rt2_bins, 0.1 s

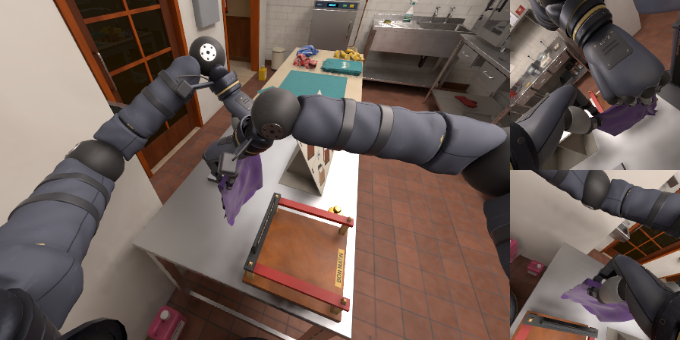R 414 160 344, 1 0 -100, 26 96 0, 0, tips 15 38 125, 16 52 126, 7 45 63, -10 43 56, -22 42 51. L 516 129 364, -1 -1 -100, 26 96 -1, 0, tips 15 -36 126, 17 -50 125, 6 -45 63, -10 -43 56, -22 -42 51. Base. Head 14 45. Camera 129 19 694, 69 17 -71, 24 -97 0

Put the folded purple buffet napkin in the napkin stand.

0 126 116 128 128 129 131 255 128 128 128 128 128 128 128 128 128 128 128 128 128 128 128 127 118 128 128 128 131 254 128 128 128 128 128 128 128 128 128 128 128 128 128 128 128 128 128 128 128 128
